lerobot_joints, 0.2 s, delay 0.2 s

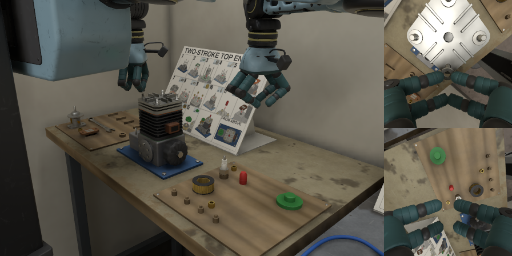R joints 81 68 -90 127 -98 85 89, 382 -234 195, 0 1 -100, -87 50 0, 14, tips 19 -15 109, 19 15 109, -19 15 109, -19 -15 109. L joints 93 41 -105 129 -96 79 -59, 333 101 186, 0 1 -100, -84 -54 0, 8, tips 19 11 109, 19 -13 109, -19 -6 108, -19 7 108. Torso joints 842. Base. Camera -278 -561 412, 74 57 -34, 61 -79 0
{"right_j1.pos": 80.9, "right_j2.pos": 68.0, "right_j3.pos": -89.8, "right_j4.pos": 126.6, "right_j5.pos": -97.8, "right_j6.pos": 85.0, "right_j7.pos": 89.0, "right_grip.pos": 13, "right_thumb_x.pos": 18.6, "right_thumb_y.pos": -15.2, "right_thumb_z.pos": 109.0, "right_index_x.pos": 18.6, "right_index_y.pos": 15.2, "right_index_z.pos": 109.1, "right_middle_x.pos": -18.6, "right_middle_y.pos": 15.2, "right_middle_z.pos": 108.8, "right_ring_x.pos": -18.6, "right_ring_y.pos": -14.5, "right_ring_z.pos": 108.9, "left_j1.pos": 93.2, "left_j2.pos": 41.3, "left_j3.pos": -104.9, "left_j4.pos": 129.5, "left_j5.pos": -96.4, "left_j6.pos": 79.1, "left_j7.pos": -58.6, "left_grip.pos": 7, "left_thumb_x.pos": 18.6, "left_thumb_y.pos": 11.2, "left_thumb_z.pos": 109.3, "left_index_x.pos": 18.6, "left_index_y.pos": -13.0, "left_index_z.pos": 109.5, "left_middle_x.pos": -18.6, "left_middle_y.pos": -6.3, "left_middle_z.pos": 107.8, "left_ring_x.pos": -18.6, "left_ring_y.pos": 6.6, "left_ring_z.pos": 107.7, "t1.pos": 842.1, "forward.pos": 0.0, "left.pos": 0.0, "turn_left.pos": 0.0}

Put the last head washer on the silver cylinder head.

{"right_j1.pos": 80.9, "right_j2.pos": 68.0, "right_j3.pos": -89.8, "right_j4.pos": 126.6, "right_j5.pos": -97.8, "right_j6.pos": 84.9, "right_j7.pos": 89.0, "right_grip.pos": 13, "right_thumb_x.pos": 18.6, "right_thumb_y.pos": -15.3, "right_thumb_z.pos": 108.9, "right_index_x.pos": 18.6, "right_index_y.pos": 15.1, "right_index_z.pos": 109.2, "right_middle_x.pos": -18.6, "right_middle_y.pos": 15.2, "right_middle_z.pos": 108.7, "right_ring_x.pos": -18.6, "right_ring_y.pos": -14.7, "right_ring_z.pos": 109.0, "left_j1.pos": 92.4, "left_j2.pos": 40.5, "left_j3.pos": -105.4, "left_j4.pos": 128.5, "left_j5.pos": -97.1, "left_j6.pos": 78.7, "left_j7.pos": -58.6, "left_grip.pos": 0, "left_thumb_x.pos": 18.6, "left_thumb_y.pos": 7.6, "left_thumb_z.pos": 107.2, "left_index_x.pos": 18.6, "left_index_y.pos": -7.1, "left_index_z.pos": 106.0, "left_middle_x.pos": -18.6, "left_middle_y.pos": -4.6, "left_middle_z.pos": 106.4, "left_ring_x.pos": -18.6, "left_ring_y.pos": 4.9, "left_ring_z.pos": 106.3, "t1.pos": 842.1, "forward.pos": 0.0, "left.pos": 0.0, "turn_left.pos": 0.0}
